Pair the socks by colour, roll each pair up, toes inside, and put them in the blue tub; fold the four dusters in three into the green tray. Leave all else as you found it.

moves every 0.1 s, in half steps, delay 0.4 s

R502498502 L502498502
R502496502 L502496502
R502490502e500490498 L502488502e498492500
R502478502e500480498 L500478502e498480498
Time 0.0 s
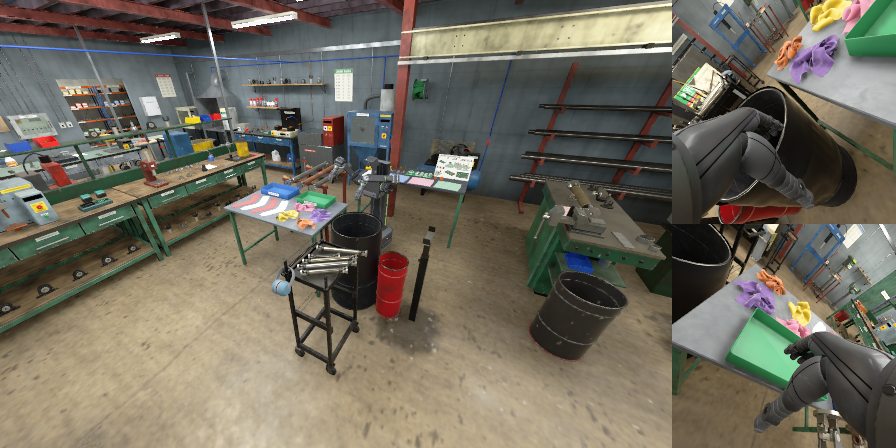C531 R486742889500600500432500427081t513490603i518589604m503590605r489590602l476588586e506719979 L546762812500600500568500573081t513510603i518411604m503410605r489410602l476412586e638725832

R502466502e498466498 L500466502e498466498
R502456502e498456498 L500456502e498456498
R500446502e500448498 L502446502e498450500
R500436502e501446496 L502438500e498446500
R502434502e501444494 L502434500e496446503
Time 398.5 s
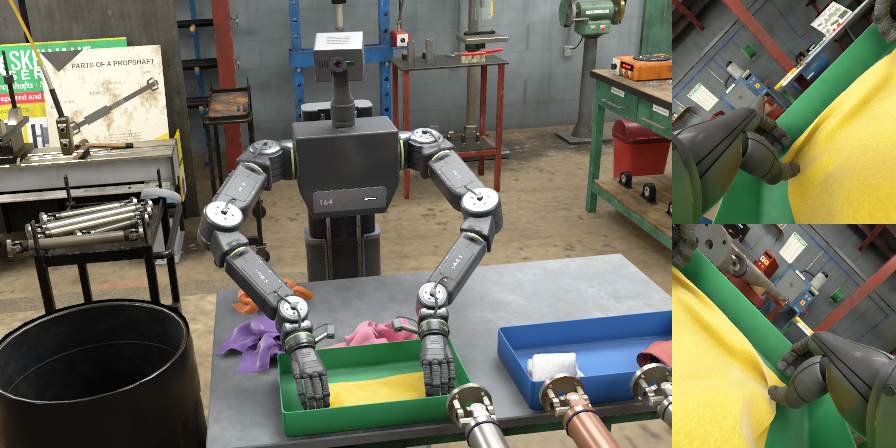C522 R482721563512591460527458413022t513522604i517557605m503557605r489557602l477559592e425658652 L537721569499591458505542591023t513478604i518443605m503443605r490443602l477441592e579662667

R500452500508498502500 L502452501507502499500
R498442508513496504500 L503442508513504500500e510440489
R496430518519492507500 L504430520519508498500e516418490
R490422529523490507500 L505422531525510499500
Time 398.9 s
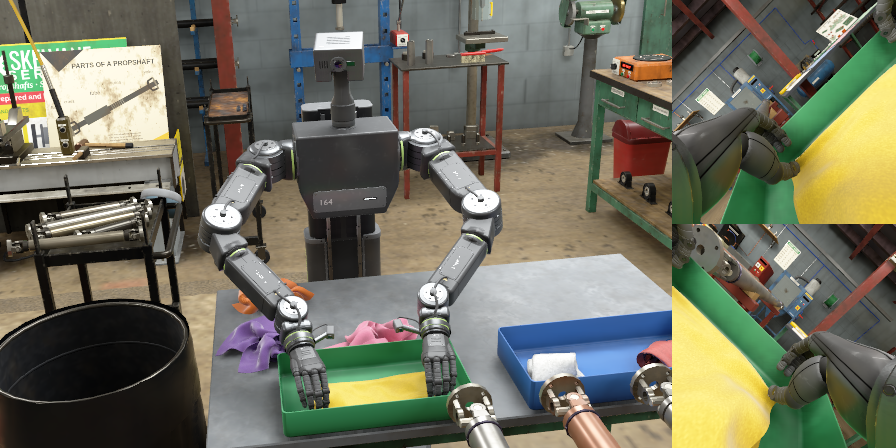C522 R482718561513588455526453415022t513522604i517557605m503557605r489557602l477559592e425659652 L537718567498589454505546589023t513478604i518443605m503443605r490443602l477441592e579663667

R485418539527490509500 L506420543529510496500
R482424547527490509500e490394511 L505426549529510496500
R486448538521494508500e493432510 L503448539521508497500
R491474522e497470505
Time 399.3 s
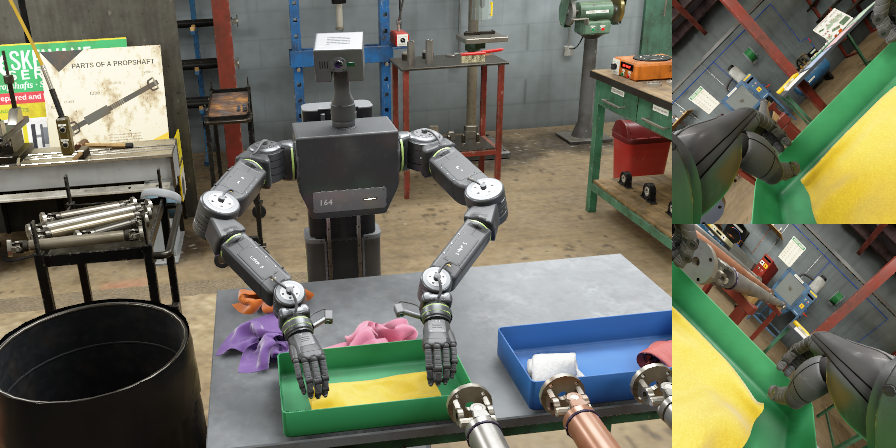C522 R482709561512591461529460413022t513522604i517557605m503557605r489557602l477559592e424649651 L538709568498591460507540591023t513478604i518443605m503443605r490443602l477441592e581654666

R497494510505498503500e504492500 L500492509
Re505500498
hold
hold
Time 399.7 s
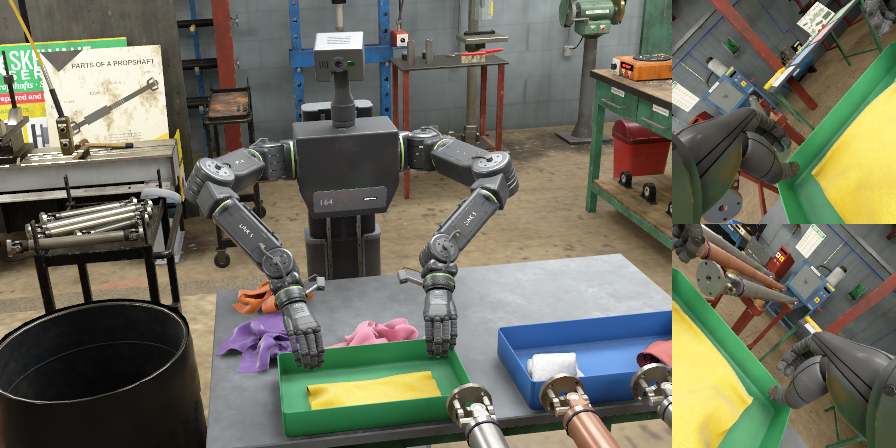C522 R479697568510596475535473410022t513522604i517557605m503557605r489557602l477559592e421631652 L538697575497596474513526596023t513478604i518443605m503443605r490443602l477441592e586639667

hold
hold
R497486525504496502500t500495500i500505500m500505500r500505500l500505500e483496507 L506486525503504499500t500505500i500496500m500495500r500495500l500495500
R492476547507494504500e461496516 L509474549507506499500
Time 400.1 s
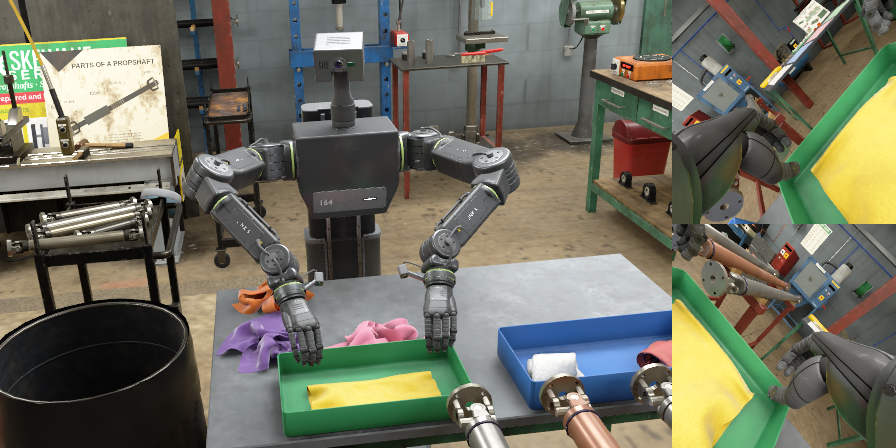C522 R479696569509597478536476410022t513522604i517557605m503557605r489557602l477559592e421630653 L538696576497597476514524596023t513478604i518443605m503443605r490443602l477441592e586637667

R487462572511490505500e445488526 L514462576512510497500
R485460586513488506500 L516460590514512498500
R481462598514486507500 L517464602517514497500i500499500e554458544
R480470604518486509500 L518470609519516498500e554460549
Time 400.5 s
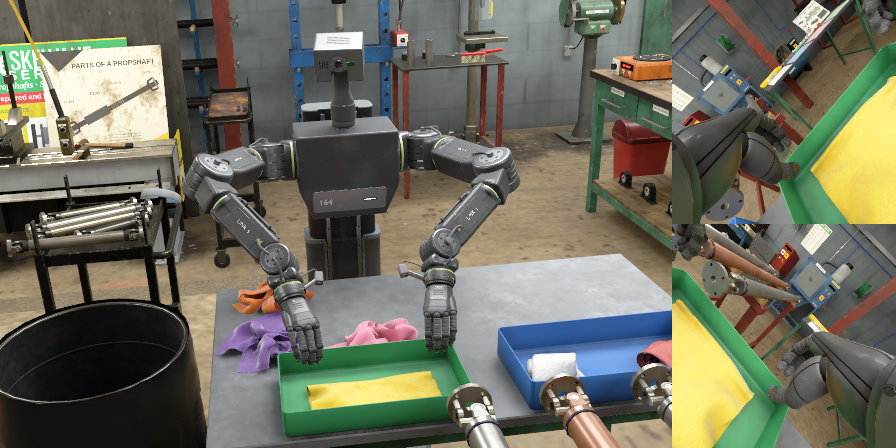C522 R479696569509597478536476410024t513521604i517558605m503558605r489558602l477560592e420629653 L539696576497597476514524596024t513479604i518442605m503442605r490442602l477440592e587637668

R481480611520484510500 L519480616522518495500
R481490616522480511500 L519490621523520494500
R483498616521478512500 L519496621524522492500
R483502616522476513500e456504534 L517500620524522492500
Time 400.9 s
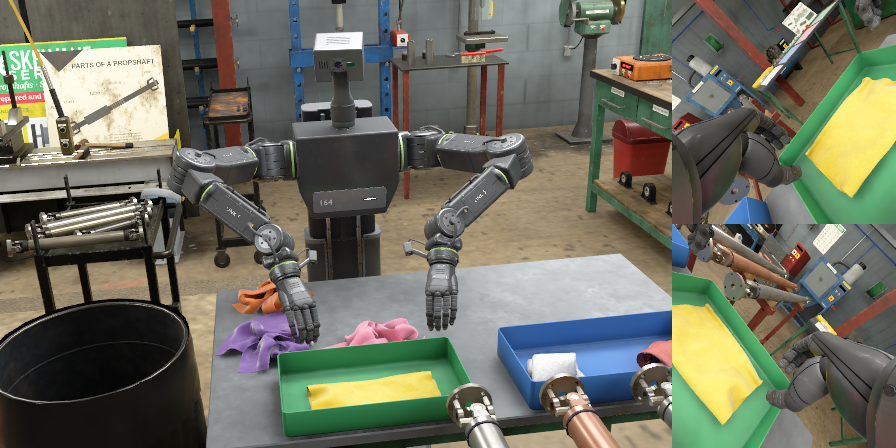C522 R476690583507599484543483411032t513517604i517562605m503562605r489562602l477564592e410626659 L541690590498599483520517596032t513483604i518439605m503438605r490438602l477436592e596630675

R484506610520478514500 L515504614524522492500
R485508604521478512500 L513508606523522494500e534490545
R487510594517480511500 L511510597521520493500
R489510581515484510500 L511512583519516494500
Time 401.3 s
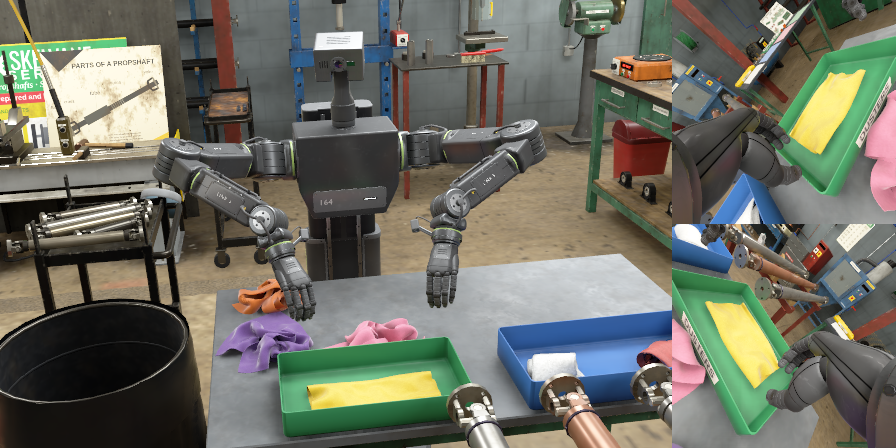C522 R473687602502600495552495415032t513517604i517562605m503562605r489562602l477564592e401622666 L545687610500600495531505595032t513483604i518438605m503438605r490438602l477436592e606625684

R493508555510490507500 L508510557513510495500
L504504529
R499502511504498502500
hold
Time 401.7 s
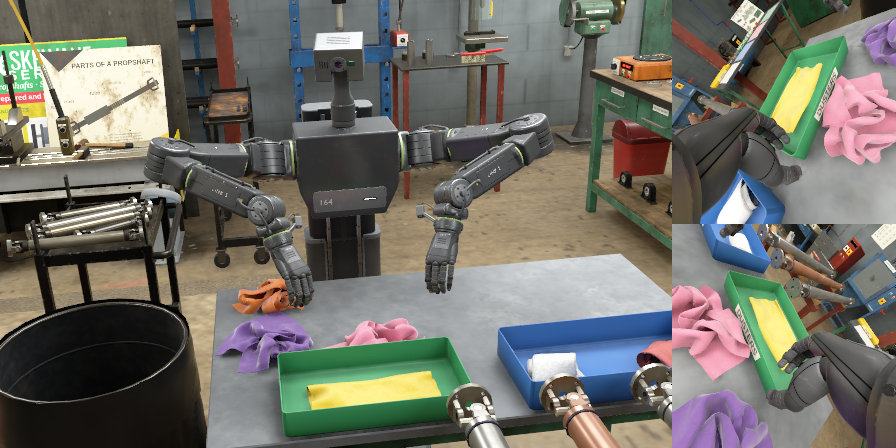C522 R470689620494600506563508423032t513517604i517562605m503562605r489562602l477564592e394623671 L547688629504600507543492590032t513483604i518438605m503438605r490438602l477436592e613624693

hold
R489496504498496499500 L488498503497492501500r500502500l500502500
R477492506497492496500 L476500504497482501500t500495500i500503500m500502500
R464488509497490496500 L464500505496474500500t500499500i500502500l500501500
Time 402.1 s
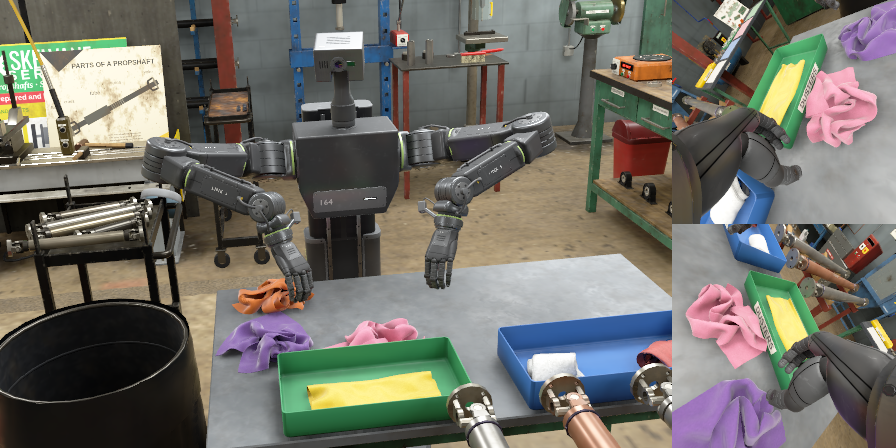C522 R469690627491599510566513426032t513517604i517562605m503562605r489562602l477564592e393623673 L548690636507599512547486587032t513483604i518438605m503438605r490438602l477436592e614624695

R458488508495488496500 L457500506496470500500t500495499i500503499
R454486508495488496500 L451502505496466500500t500501500i500499500
R453486510495486496500 L447504503495464502500i500499500e455488451
R451486509496486494500 L441506502495462502500e443488443
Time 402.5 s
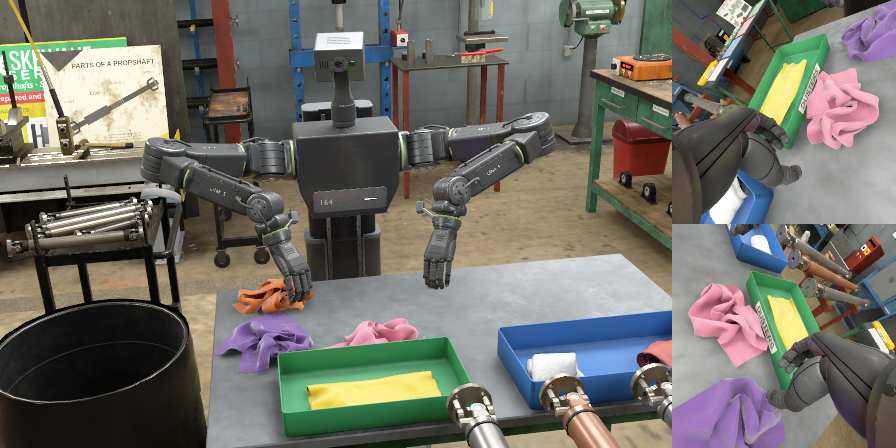C522 R468689627491599509567513427032t513517604i517562605m503562605r489562602l477564592e391624675 L547690636506599512543487589031t513482604i518439605m503439605r490439602l477438592e614624694

R449486509496484494500 L436508500495460502500
R448486506495484493500 L429510499493456501500
R446486505494482495500 L426510497493454501500e411496432
R445488502494482495500 L421512497493454501500e392482434
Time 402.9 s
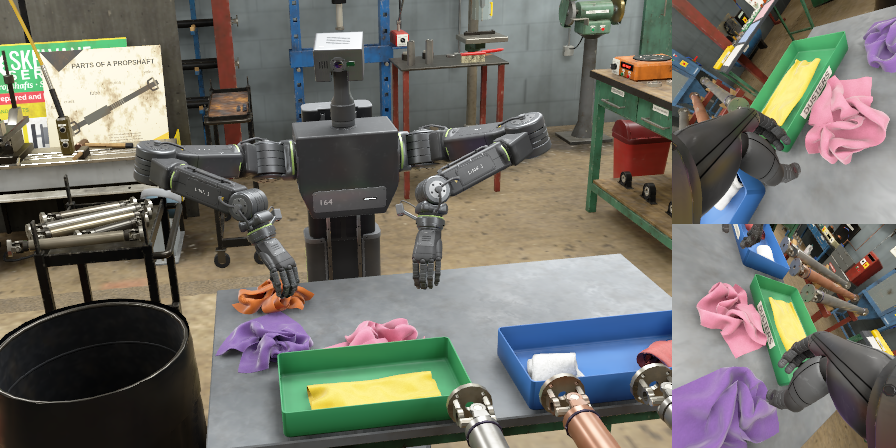C522 R460687628494600506573509432032t513517604i517562605m503562605r489562602l477564592e384627682 L539690636504599511525489596028t513480604i518440605m503440605r490440602l477438592e608622688

R445488502495482493500 L415512496493454501500e372464439
R445488500494484490500 L407518495492454498500e343452448
R445488500494486490500 L397524492490454497500e323462456
R444488497494486490500 L388532488489454495500e317488464
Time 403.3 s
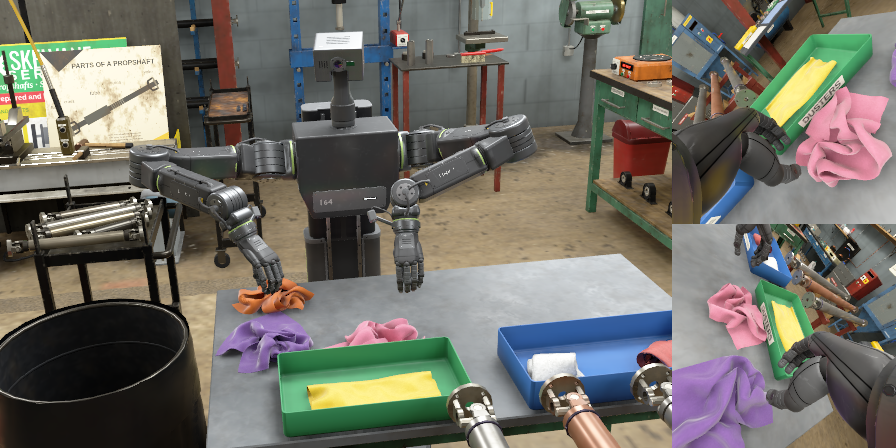C522 R451685629497600503579504439032t513517604i517562605m503562605r489562602l477564592e378632691 L527692636501600508500492600029t513481604i518440605m503440605r490440602l477438592e596621677

R446488496494488490500 L386538487489454495500e331530469
R453490497494488490500 L393546488488456497500e343552479
R459492498494488490500 L405552489488458497500e354554493
R465492499495488491500 L426556493488462497500e368546507
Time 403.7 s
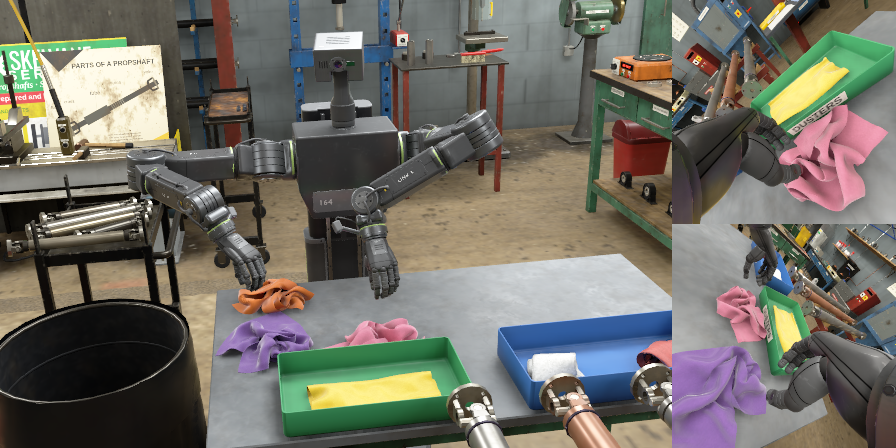C522 R441683628502600499585497447032t513517604i517562605m503562605r489562602l477564592e375637698 L511695634500600504473496596029t513481604i518440605m503440605r490440602l477438592e571614667

R471494499495490491500 L445558493490466497500e390548511
R478496500496492494500 L465566494494474499500e420552510
R484498501496494494500 L478574494497482501500e447566503
R488500501497494496500 L489578495499486502500
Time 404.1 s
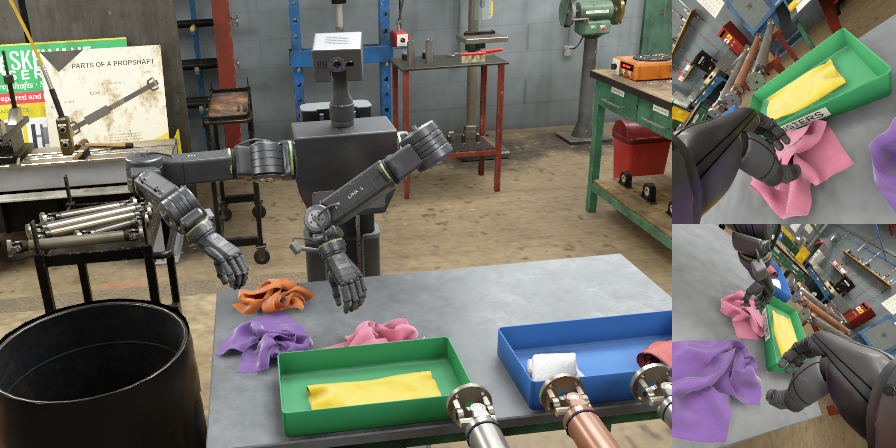C522 R433682627509600495588490454032t513517604i517562605m503562605r489562602l477564592e373640703 L492703631503600498448503585029t513481604i518440605m503440605r490440602l477438592e543620663

R493500501497496496500 L496576494499490502500
L501554498
R499498502
hold
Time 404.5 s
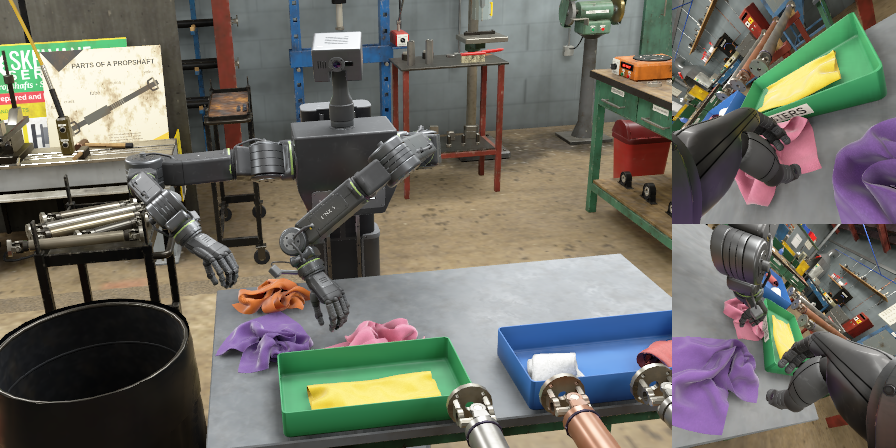C522 R428681627514599493590484460032t513517604i517562605m503562605r489562602l477564592e372641706 L484716629505600495433507574029t513481604i518440605m503440605r490440602l477438592e526632664

hold
hold
L502498501
hold
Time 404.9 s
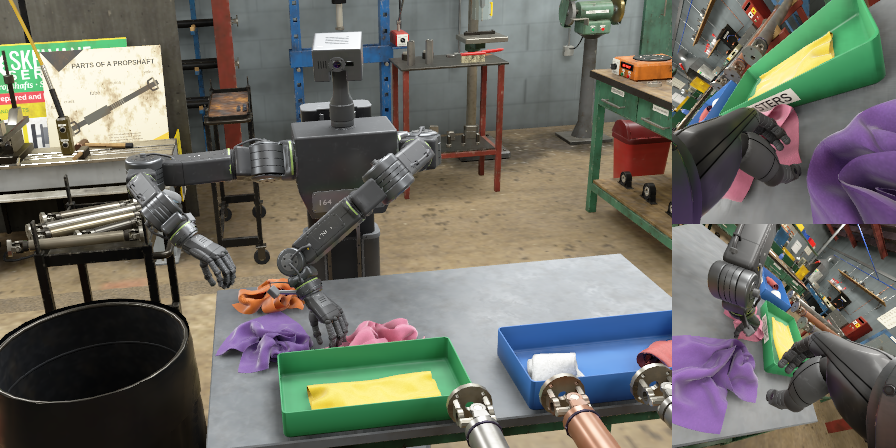C522 R427681627516599493591483461032t513517604i517562605m503562605r489562602l477564592e372641706 L483725629505600495430507571029t513481604i518440605m503440605r490440602l477438592e524638664

L502498501500498500500
R504498502
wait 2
R503498504
hold
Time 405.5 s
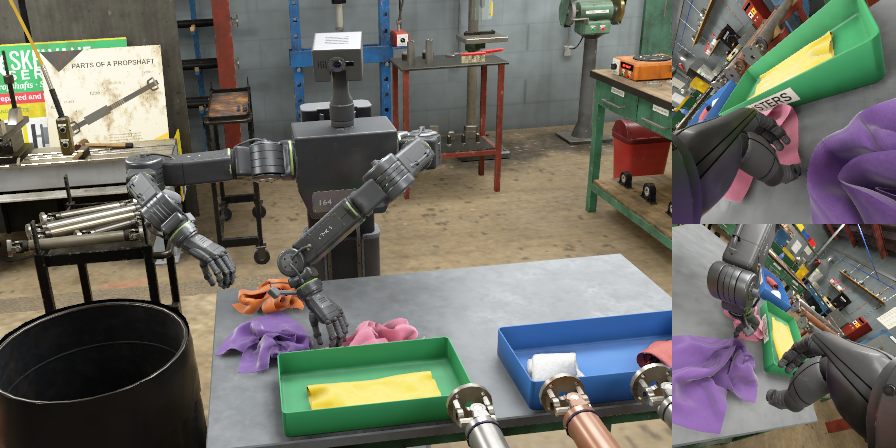C522 R427681627516599493591483461032t513517604i517562605m503562605r489562602l477564592e372641706 L483725629505600495430507571029t513481604i518440605m503440605r490440602l477438592e524638664

hold
L503500504
L504502502
L504504502
L502504501
L501504503
L501504503
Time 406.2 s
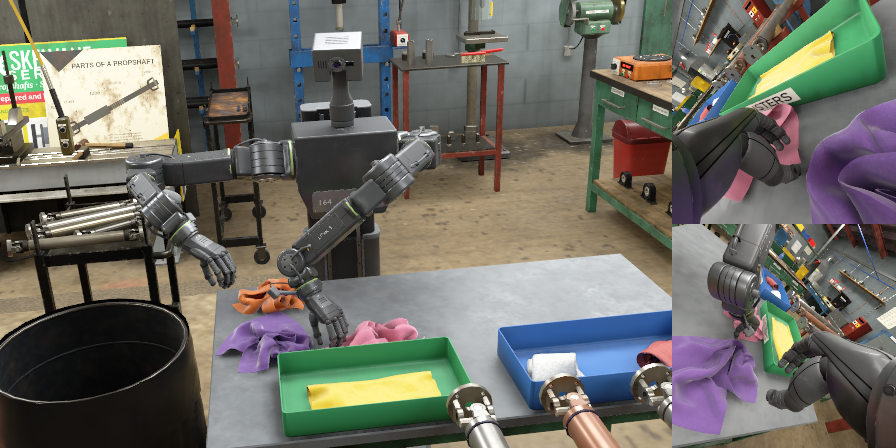C522 R427681627516599493591483461032t513517604i517562605m503562605r489562602l477564592e372641706 L483725629505600495430507571029t513481604i518440605m503440605r490440602l477438592e524638664

hold
hold
hold
L504502502
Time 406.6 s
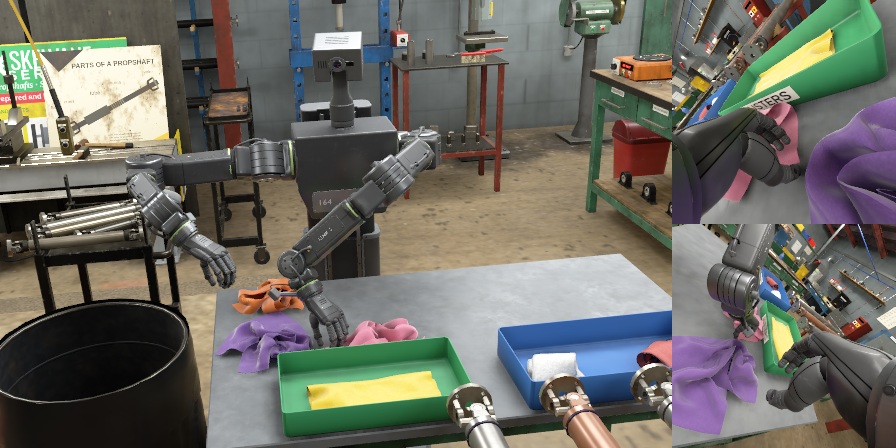C522 R427681627516599493591483461032t513517604i517562605m503562605r489562602l477564592e372641706 L484726629505600495430507571029t513481604i518440605m503440605r490440602l477438592e524639664

hold
hold
L502502501t500501501
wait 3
Lt500497500i500502500m500503500r500503500l500502500
Lt500494500i500504500m500505500r500505500l500505500
Li500504500m500505500r500505500
Lt500493499i500504500m500505500r500506500l500505500
L504502500t500493499i500504500m500505500r500506500l500505500
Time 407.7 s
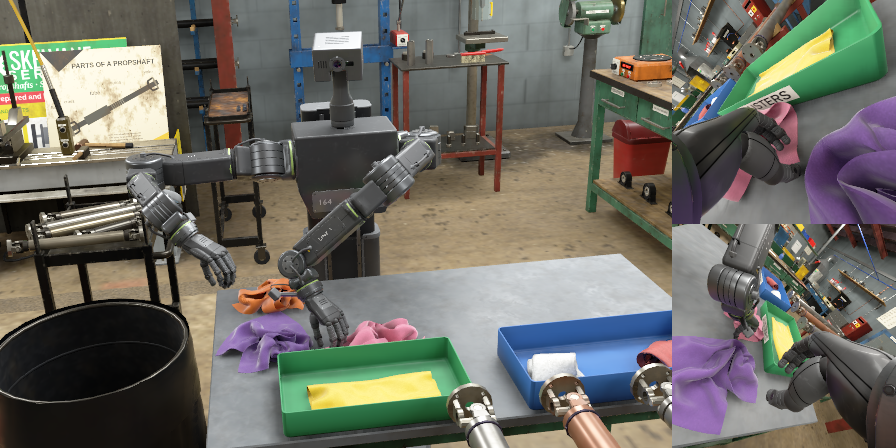C522 R427681627516599493591483461032t513517604i517562605m503562605r489562602l477564592e372641706 L484726629505600495430507571029t513481605i518440605m503440605r490440602l477438592e524639664

Lt500493499i500504500m500505500r500506500l500506500
Li500504500m500505500r500506500l500506500
Lt500496500i500504500m500506500r500506500l500506500
Lt500496500i500504500m500506500r500506500l501506500
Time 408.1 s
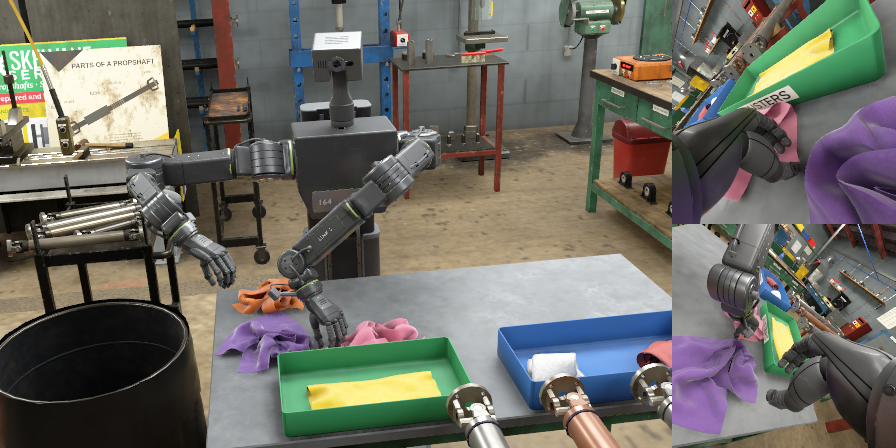C522 R427681627516599493591483461032t513517604i517562605m503562605r489562602l477564592e372641706 L483726629504600495430506571021t512478605i518444605m503446605r490446602l477443592e524639664

L501502503t500496500i500505500m500506500r500506500l501506500
Lt500496500i500505500m500506500r500506499l500506500
Lt500495500i500505500m500506500r500505499l500506500
L504504502t500494500i500506500
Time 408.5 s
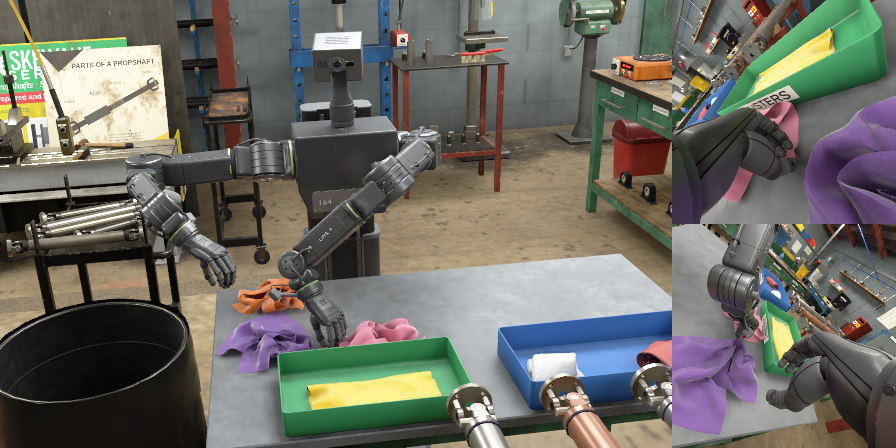C522 R427681627516599493591483461032t513517604i517562605m503562605r489562602l477564592e372641706 L484726628505600495430507571009t513472604i518449605m503452606r490453603l476450592e524639664

L504504502t500493499i500506499
Lt500498499i500507498m500501499
Lt500492498i499504499m500503499
L501504503t501486496i499507498m501505498
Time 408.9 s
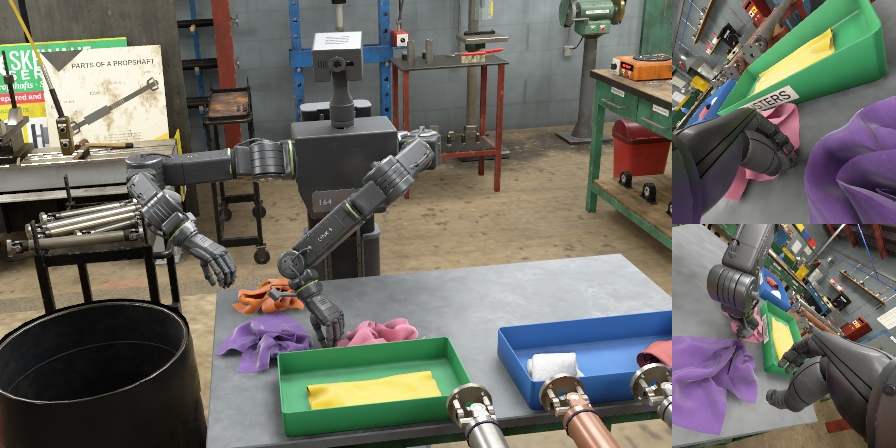C522 R427681627516599493591483461032t513517604i517562605m503562605r489562602l477564592e372641706 L484726628505600495430507571000t512469605i518454606m503459606r490460602l476458592e524639664

L501502503t502480493i499509496m501506497
Lt502479492i499510496
hold
L504504502
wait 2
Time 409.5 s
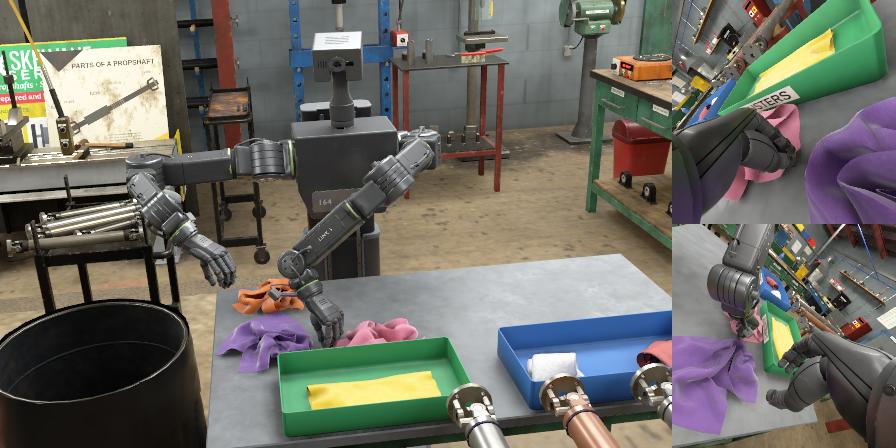C522 R427681627516599493591483461032t513517604i517562605m503562605r489562602l477564592e372641706 L484726628505600495430507571000t513468606i518456606m503460606r490462602l477460592e524639664

hold
L502502501
hold
hold
L503504504
hold
hold
L502502501
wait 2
R504498502 L505480504500506500500
R505498503 L508456506500512500500
R507498504501498498500 L513434506500518500500m501507497
R509498504 L515422505498522499500
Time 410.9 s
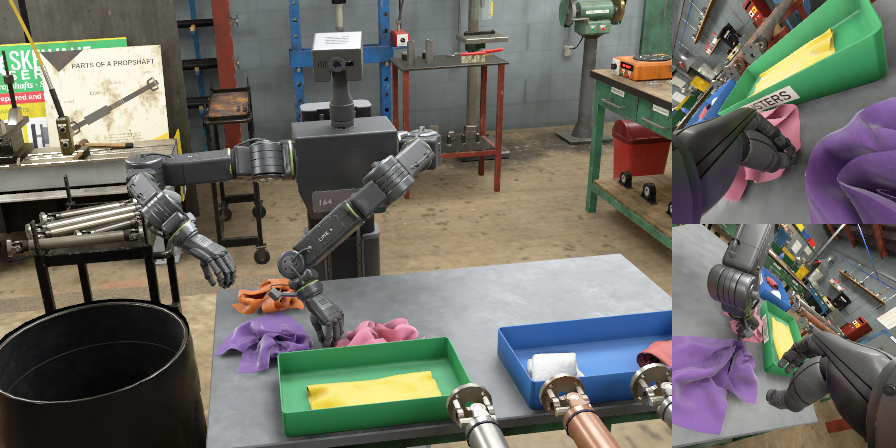C522 R427681627516599493591483461032t513517604i517562605m503562605r489562602l477564592e372641706 L484726628505600495430507571000t512468606i518456606m503460606r490462602l477460592e524639664

R511498505 L519414507496526498500t502485494e548436497
R512498503 L523410507495530497500e554434499
R516498503499498497500 L533408505493534496500e564434502
R520498505498498495500 L540406504489536495500e575432506
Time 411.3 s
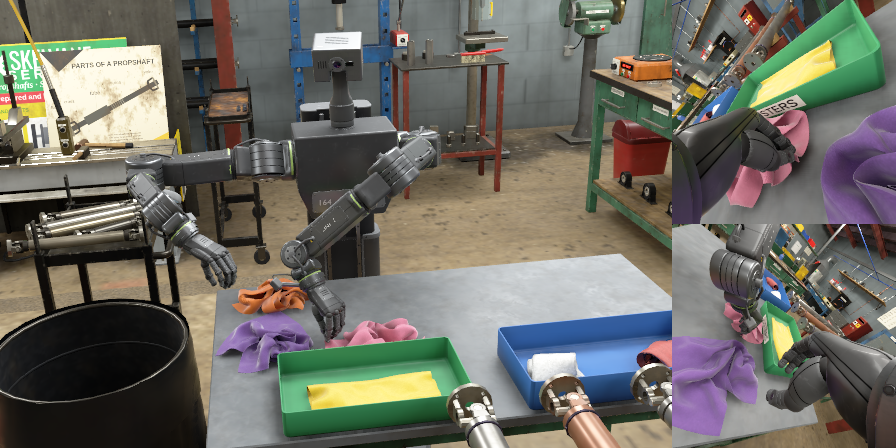C522 R428681627516598493591483462032t513517604i517562605m503562605r489562602l477564592e372641706 L485718629504600495435507576000t512463604i518456606m504461606r490462602l477460592e527634664

R522500506498498495500 L548402506489538495500e589436510
R524498505498498495500 L555398507487540494500e599440515
R528498507498498495500 L562396506487542494500
R530498506498496495500 L564394505487542496500
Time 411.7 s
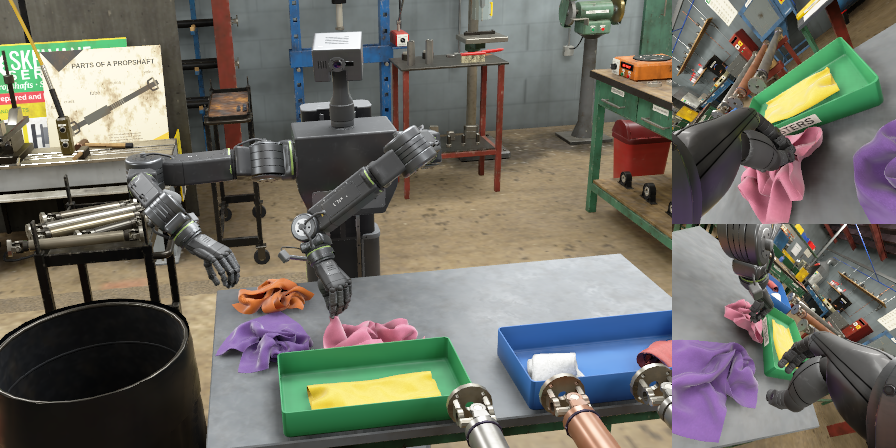C522 R430681627517598493591481462032t513517604i517562605m503562605r489562602l477564592e373641705 L489703629505599490450511586000t512463604i518456606m505461606r490462602l477460592e536622663

R530498506496496494500 L563392504484542497500
R530500506 L561392503481540497500e611440559
R532500507496496494500 L559392502479540498500e613448569
R533498505498496495500 L560392500477538502500e615462574
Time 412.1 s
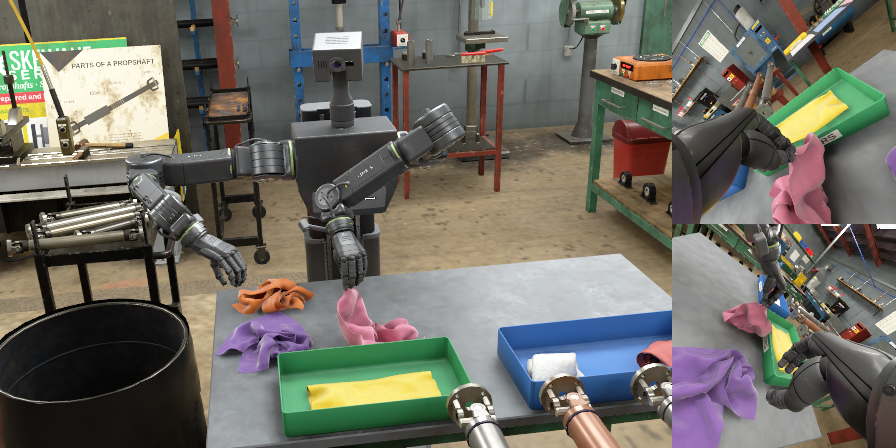C522 R434681627521597493591478464032t513517604i517562605m503562605r489562602l477564592e373640704 L500683630504598480476520595000t512463604i518456606m505461606r490462602l477460592e558607668

R534498503498496495500 L559394498476536504500e618478578
R535498501498496495500 L559396498475536506500m499505497e614492580
R535500501496496494500 L558400495475534506500e607504581
R535498501496496494500 L554404493476534504500t501497499i499504499m499498499r500496500l500498500e599512580
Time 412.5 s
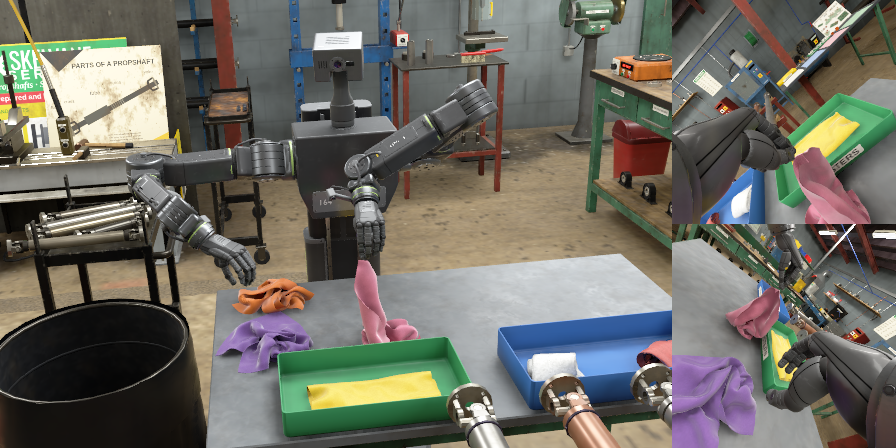C522 R439681628524597492591475466032t513517604i517562605m503562605r489562602l477564592e373640703 L508667629500595470497530595000t513462604i518458605m505461606r490462602l477460592e573600676

R535500501498496495500 L553408492478532505500t501498499l500496500e586520575
R533498501498496495500 L549412491478530505500e575524570
R533498501498496495500 L547418490479528506500t502493498i500507498m501501499e562524564
R530498502498498495500 L545424491482526505500t501496499i500505498m501501499
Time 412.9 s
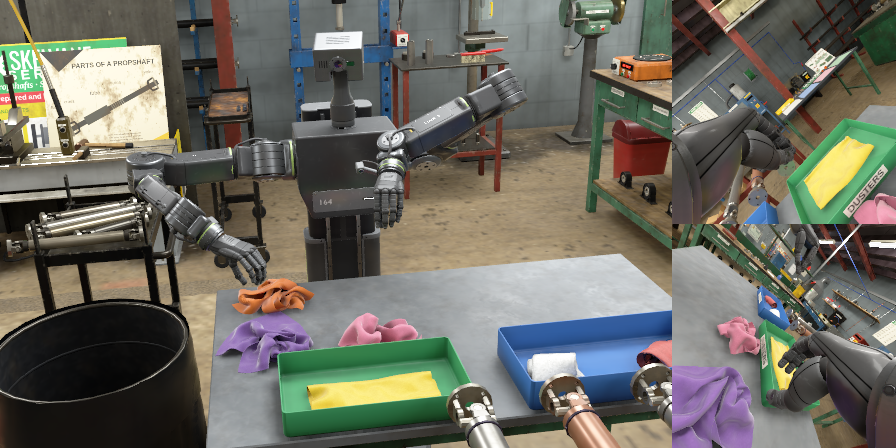C522 R446681628528596491590471469032t513517604i517562605m503562605r489562602l477564592e374639700 L519647628488589456518546587000t512462604i518456606m503461606r490461602l477460592e597597693

R529498501498498495500 L540432491483524503500t501499500i500503499m500500499
R526500502 L535440493485522504500t501500500i500501500m500499500
L524458496m499500500
R508498502 L514478498495508502500t500499499m500501500
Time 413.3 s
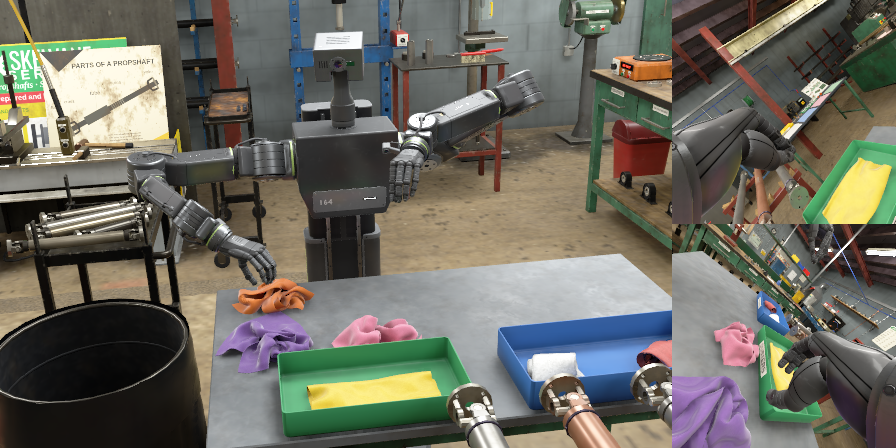C522 R451681628531595491590468471032t513517604i517562605m503562605r489562602l477564592e375638698 L526634626479583449529555578000t512462604i518457606m503459605r490458602l477456592e606600702

R504498502 Lm500501500
Lt500499499
Lt500497499i499503499
hold
